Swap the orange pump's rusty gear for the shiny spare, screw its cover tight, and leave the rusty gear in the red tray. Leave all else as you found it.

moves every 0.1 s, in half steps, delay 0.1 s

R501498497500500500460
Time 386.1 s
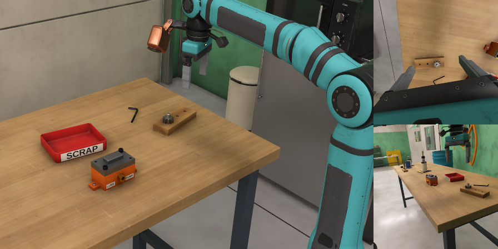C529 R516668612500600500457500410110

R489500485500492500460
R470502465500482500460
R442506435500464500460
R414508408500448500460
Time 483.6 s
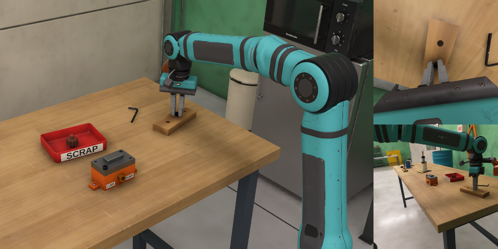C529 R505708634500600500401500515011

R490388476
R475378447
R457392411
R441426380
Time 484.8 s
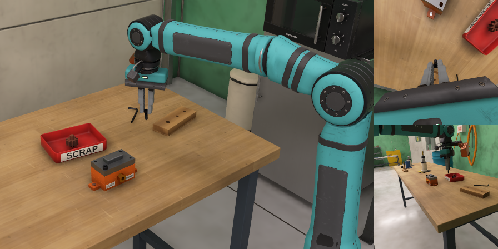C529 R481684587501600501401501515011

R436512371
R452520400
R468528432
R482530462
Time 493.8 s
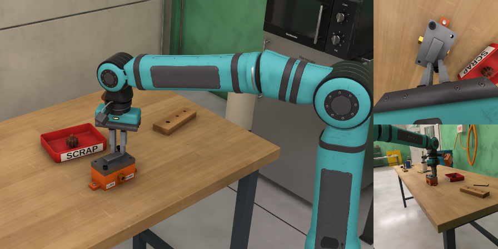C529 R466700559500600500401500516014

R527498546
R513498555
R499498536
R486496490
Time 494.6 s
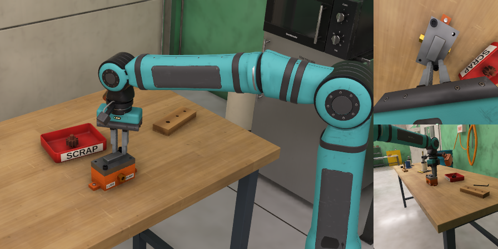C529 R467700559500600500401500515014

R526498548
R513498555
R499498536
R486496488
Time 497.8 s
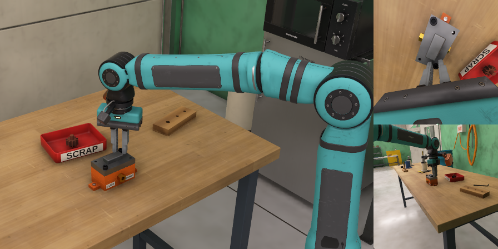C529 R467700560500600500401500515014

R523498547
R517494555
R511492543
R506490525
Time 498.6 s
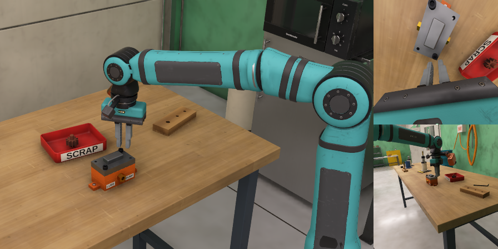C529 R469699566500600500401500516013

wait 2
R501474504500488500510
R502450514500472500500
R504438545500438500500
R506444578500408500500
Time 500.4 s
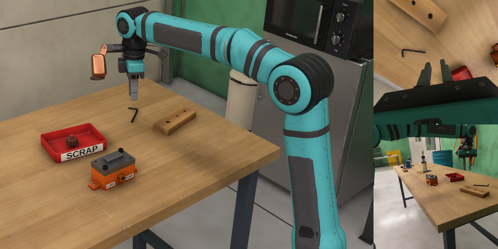C529 R471688623500600499531499405023

R506542620502366499500
R505560601502372499500
R503570568502390499500
R501562537500418500500
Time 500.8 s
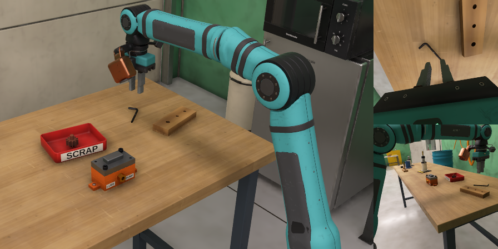C529 R472694643500600499587500450023

R502548514500448500500
R501532504500472500500
R502518499
hold
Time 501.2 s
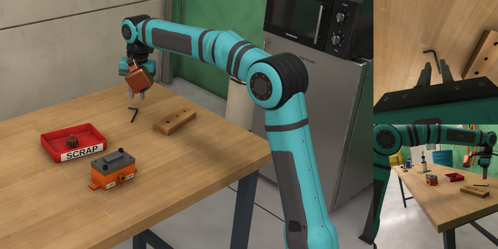C529 R472703648500600499599500486023

hold
hold
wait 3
R498496494
hold
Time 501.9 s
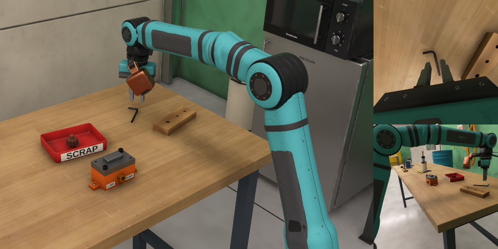C529 R472705648500600499599500488023

hold
hold
hold
R501520496502502499500
R501540496
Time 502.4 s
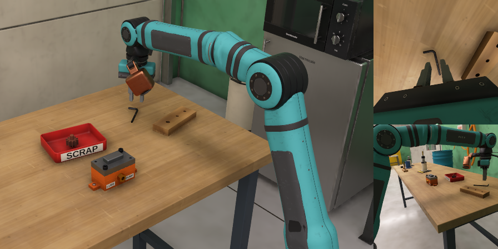C529 R472705648500600499599500488023

R500554494500504500500
R501552496
R501540497
R501526497
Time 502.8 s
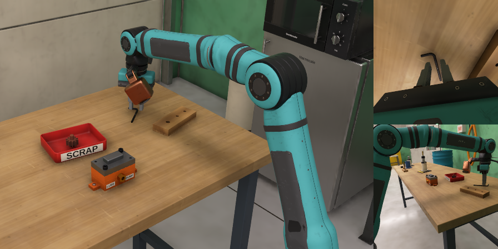C529 R472713647501600499599499486023

R501514497
hold
hold
hold
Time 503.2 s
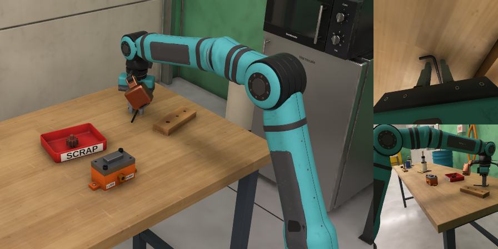C529 R472716647500600499599499486023

hold
R499496498500500500476
hold
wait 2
R501484497
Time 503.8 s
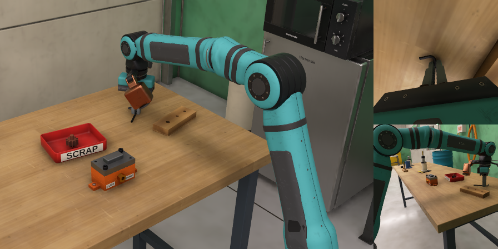C529 R472716647500600499599499486006

R501460497
R502424493502496499500
R500388487502488499500
R497372463502478499500
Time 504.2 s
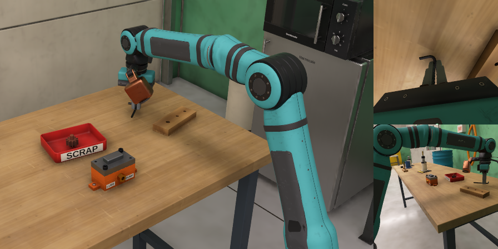C529 R472709647501600499599499487006

R494376427500470500500
R490402390500464500500
R487434359500462500500
R485464345500460500500
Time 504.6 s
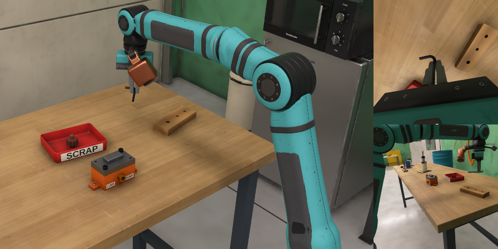C529 R470691636501600500600499503006

R484486337498460501500
R484494335498460501500
R486496335498460501500
R484496335498460501500
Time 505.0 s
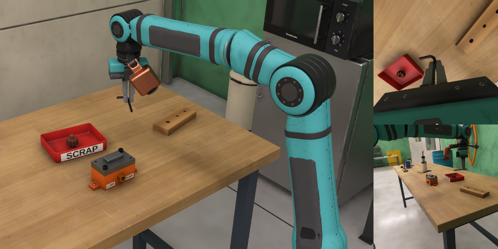C529 R468688610501600500597499525006

R484496335498460501500
R484498335498462501500
R484498335500462500500
R484502337500462500500
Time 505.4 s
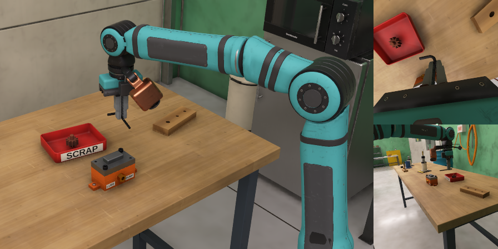C529 R465688584501600500589499546006

R486506341500462500500
R488516361498466501500
R490524390498472501500
R494532428498480501500
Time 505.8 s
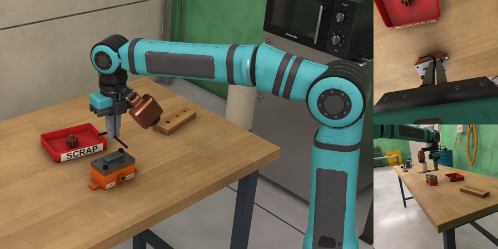C529 R462690560501600501578499563006

R496534461498488501500
R499530484
R501522496
R502514499
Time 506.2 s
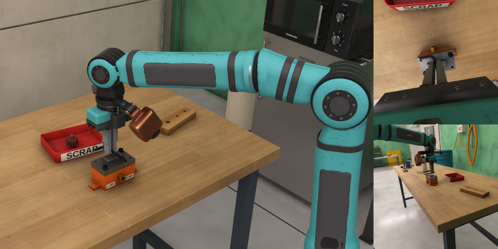C529 R461695553500600500573500568006

hold
R502500499
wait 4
R503498501
hold
hold
R503498501500500500510
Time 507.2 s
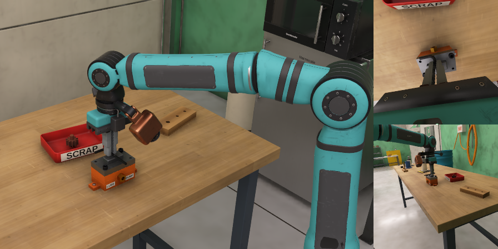C529 R461697553500600500573500568006

R503498501500500500507
hold
hold
hold
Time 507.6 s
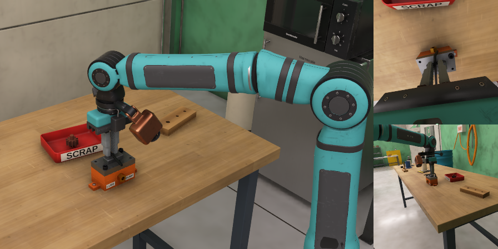C529 R462697553500600500573500568013

hold
hold
R492498509500500500511
R485498519
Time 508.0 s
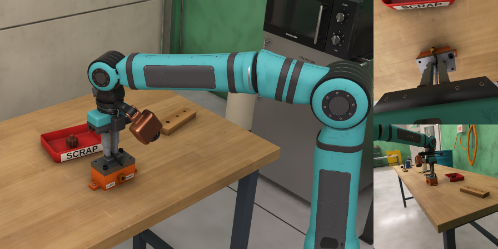C529 R462697553500600500573500568013

R483506520
R488514516
R496514508
R499512503
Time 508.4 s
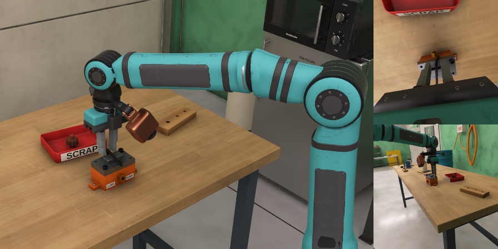C529 R459698556501600500573500568024

hold
hold
hold
hold
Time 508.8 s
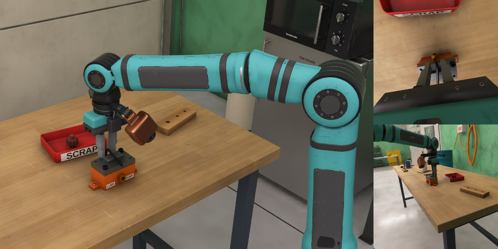C529 R459700556501600500573500568024

hold
R502498499500500500476
hold
hold
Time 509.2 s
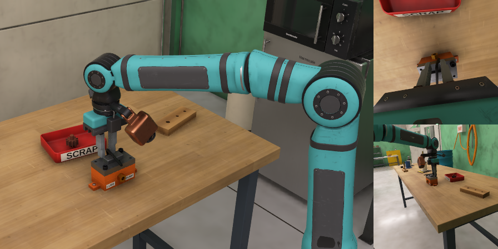C529 R459700556501600500573500568013

hold
R502496499
R502488499
R502480499
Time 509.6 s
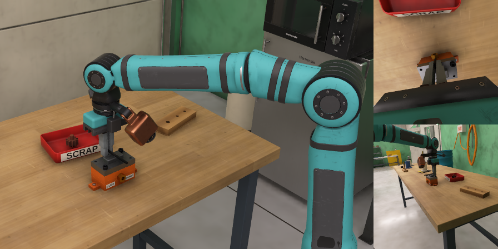C529 R459700556501600500573500568005

R502468499
R506460500
R516450503494498495500
R530448507488500489500
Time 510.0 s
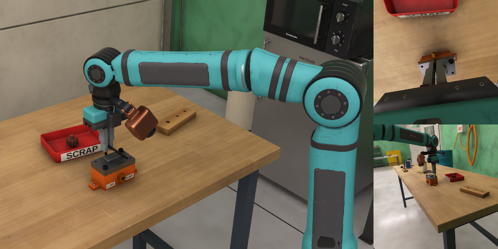C529 R459695556501600500573500568005

R546458513483500485500
R555476516483500485500
R552490517488500489500
R540498515
